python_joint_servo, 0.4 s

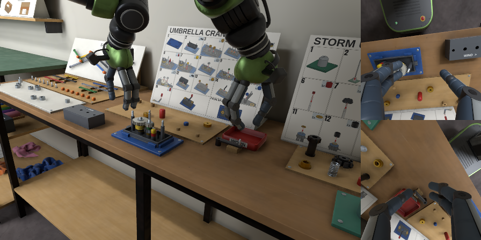R joints -2 -8 85 -31 -48 -128, 452 -254 109, 0 0 -100, -82 58 0, 31, tips 0 -25 145, 12 23 146, -12 23 146. L joints -35 0 75 -37 -91 -64, 395 84 99, 0 -1 -100, 23 97 0, 76, tips 0 48 146, 12 -45 147, -12 -45 147. Torso joints 831. Base. Camera -50 -405 302, 78 51 -37, 56 -83 5
right.servo_j([-0.028, -0.133, 1.478, -0.549, -0.831, -2.231])
right.gripper.move(0.031)
right.move_thumb(0.000, -0.025, 0.145)
right.move_index(0.012, 0.023, 0.146)
right.move_middle(-0.012, 0.023, 0.146)
left.servo_j([-0.604, 0.004, 1.304, -0.641, -1.591, -1.114])
left.gripper.move(0.076)
left.move_thumb(0.000, 0.048, 0.146)
left.move_index(0.012, -0.045, 0.147)
left.move_middle(-0.012, -0.045, 0.147)
torso.move(0.831)
base.move(0.000, 0.000, 0.000)

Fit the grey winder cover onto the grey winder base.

left.servo_j([-0.457, 0.016, 1.285, -0.499, -1.791, -0.793])
left.gripper.move(0.071)
left.move_thumb(0.000, 0.045, 0.146)
left.move_index(0.012, -0.043, 0.147)
left.move_middle(-0.012, -0.043, 0.147)
